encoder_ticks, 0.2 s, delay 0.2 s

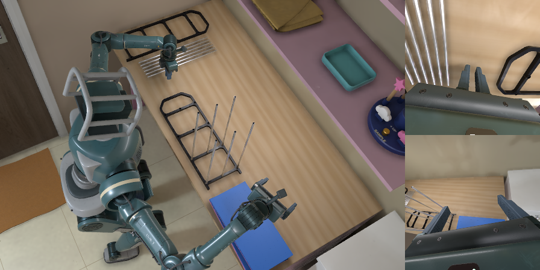R joints 111 75 -69 87 -76 77 -9, 513 -413 446, 74 36 -57, 44 -90 0, 110. L joints 36 75 -40 98 -96 90 22, 398 431 44, -5 -10 -99, 8 -99 10, 13. Torso joints 310. Base. Camera 8 -785 1728, 23 44 -87, 94 -32 8
3309,2905,1265,3039,1183,2924,1946,110,2461,2901,1595,3168,957,3077,2302,13,310,0,0,2048

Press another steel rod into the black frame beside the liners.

3308,2905,1265,3039,1183,2924,1946,110,2461,2903,1574,3144,932,3134,2347,13,310,0,0,2048
